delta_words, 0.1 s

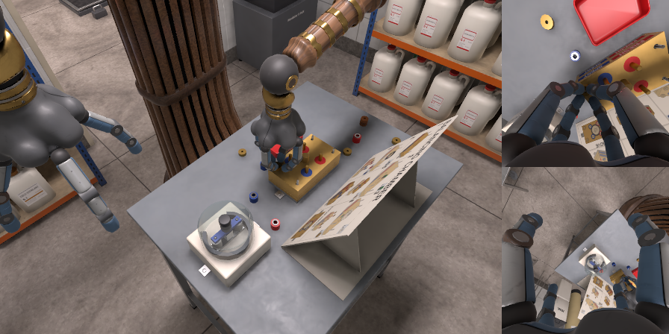R -309 444 339, 0 100 0, 72 0 69, 195, tips 0 -110 179, 109 0 179, 0 109 179, -109 0 179. L 39 720 601, 0 100 0, 56 0 83, 11, tips 0 16 179, 16 0 179, 1 -15 178, -25 -2 183. Base. Camera 816, -4 78 63, 100 5 0

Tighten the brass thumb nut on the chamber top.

R right 0t500500500i500500500m500500500 L left 1 down 5 away 1 tipaway 0 open 15t500500499i500500500m501485507r508501497 B500500500
